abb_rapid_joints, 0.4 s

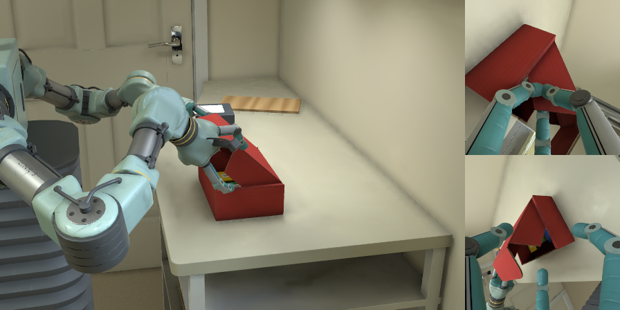R joints 61 60 -49 132 -137 80 30, 500 -186 161, 60 46 -65, -71 -7 -70, 87, tips 0 -52 147, 45 26 146, -45 26 147. L joints 41 46 -43 128 -156 64 58, 543 109 112, 70 -58 -42, 69 39 61, 2, tips 0 5 145, 6 -3 146, -13 -7 148. Torso joints 334. Base. Camera 233 -1327 641, 22 90 -37, 97 -24 0
T_ROB_R: MoveAbsJ [61.5,60.1,-49.3,132.3,-136.9,79.6,29.6], vmax, fine, tool0;
T_ROB_R: g_MoveTo 87.2;
T_ROB_R: Set_thumb [0.0,-51.5,147.0];
T_ROB_R: Set_index [44.9,25.9,146.4];
T_ROB_R: Set_middle [-44.5,25.8,146.6];
T_ROB_L: MoveAbsJ [41.2,45.6,-43.1,127.5,-156.4,63.5,57.7], vmax, fine, tool0;
T_ROB_L: g_MoveTo 1.7;
T_ROB_L: Set_thumb [0.0,5.1,145.4];
T_ROB_L: Set_index [6.2,-2.6,145.7];
T_ROB_L: Set_middle [-13.0,-6.9,148.2];
Set_torso [334.2];
Set_base [0.0,0.0,0.0];

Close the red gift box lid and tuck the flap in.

T_ROB_R: MoveAbsJ [88.0,43.0,-61.6,120.4,-134.3,113.0,29.1], vmax, fine, tool0;
T_ROB_R: g_MoveTo 87.1;
T_ROB_R: Set_index [44.6,25.6,146.4];
T_ROB_R: Set_middle [-44.8,26.0,146.6];
T_ROB_L: MoveAbsJ [41.2,45.6,-43.1,127.2,-155.8,63.0,57.5], vmax, fine, tool0;
T_ROB_L: g_MoveTo 5.0;
T_ROB_L: Set_thumb [0.0,-8.0,137.3];
T_ROB_L: Set_index [-11.5,7.0,132.6];
T_ROB_L: Set_middle [9.1,5.1,133.2];
Set_base [-0.1,0.0,0.0];
